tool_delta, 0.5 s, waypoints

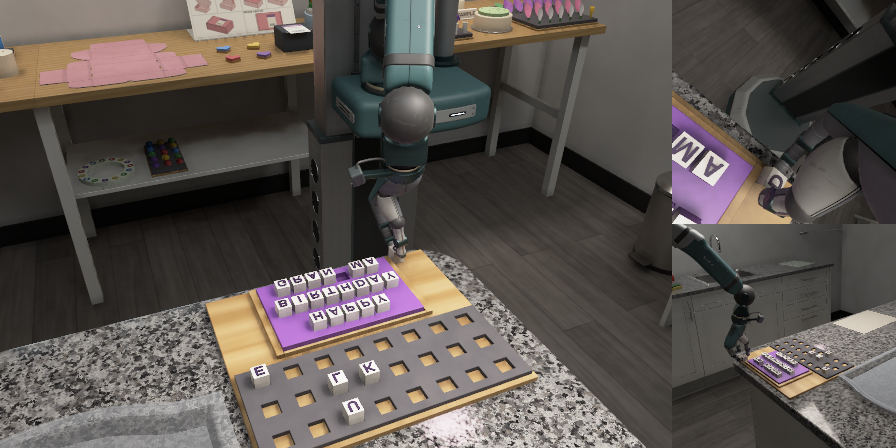R 94 529 754, 21 92 -32, -26 37 89, 9, tips 15 29 125, 15 62 126, 6 43 73. Base. Camera 561, 0 54 84, 100 0 0

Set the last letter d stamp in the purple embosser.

R497488471501501501491t500507499i501495498m500500496 B500500500
